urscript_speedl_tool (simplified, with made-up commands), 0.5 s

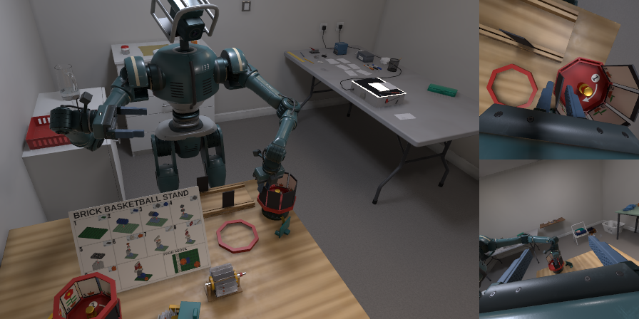R -266 475 856, 99 7 16, 15 5 -99, 110. L 126 876 1058, -12 97 22, 90 2 44, 24. Base. Camera 1789, 2 57 82, 100 -3 0

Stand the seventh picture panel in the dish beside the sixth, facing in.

right: speedl(in_tool([0.000, 0.000, 0.000, 0.00, 0.00, 0.00]), a=5)
right: rq_move(0)
left: speedl(in_tool([0.016, -0.002, -0.053, 0.01, 0.00, -0.03]), a=5)
left: rq_move(199)
set_base([0.000, 0.000, 0.000])
